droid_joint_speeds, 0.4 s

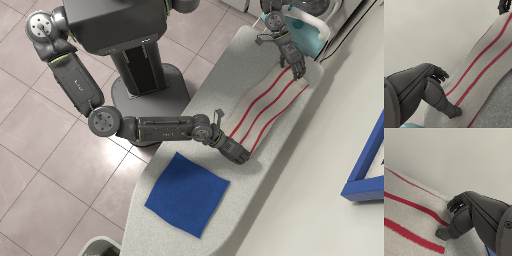R joints 68 -9 -90 65 34 -41 64, 530 258 901, 5 34 -94, 83 52 23, 52, tips 12 7 104, 17 72 105, 4 71 105, -11 72 102, -23 74 92. L joints 80 124 -119 120 -42 -13 124, 311 539 910, 39 10 -91, -89 -22 -41, 70, tips 10 2 104, 18 -80 105, 3 -81 105, -11 -81 102, -23 -80 90. Torso joints 735. Camera 693 37 2003, -25 8 -96, 31 95 -1

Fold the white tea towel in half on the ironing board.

[0.00, 0.00, 0.00, 0.00, 0.00, 0.00, 0.00, 0.35, 0.000, 0.000, 0.000, 0.000, 0.000, 0.000, 0.000, 0.000, 0.000, 0.000, 0.000, 0.000, 0.000, 0.000, 0.000, 0.00, 0.00, 0.00, 0.00, 0.00, 0.00, 0.00, 0.06, 0.006, -0.003, 0.001, 0.000, 0.000, 0.000, 0.000, 0.000, 0.000, 0.000, 0.000, 0.000, 0.000, 0.000, 0.000, 0.000]
